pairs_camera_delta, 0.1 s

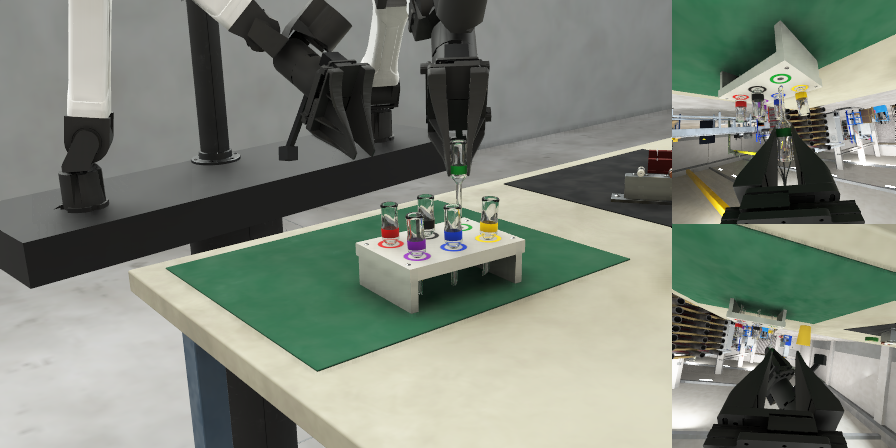R 33 -103 1136, 60 59 -54, 75 -18 64, 32. L 145 -69 966, -6 76 -64, 99 -2 -11, 19. Camera 359, -5 -95 -30

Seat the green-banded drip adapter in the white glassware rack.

L: position x=+0 y=+5 z=+1 rotation rx=+0.0 ry=+0.1 rz=+0.1 grip=-4
